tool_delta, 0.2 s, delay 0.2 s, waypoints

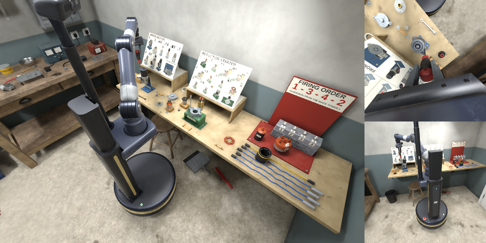R -358 599 1322, -1 100 0, -94 -1 -35, 31. Base. Camera 1771, 0 73 69, 100 0 0

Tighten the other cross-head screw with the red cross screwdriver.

R500500499500500504491 B500500500
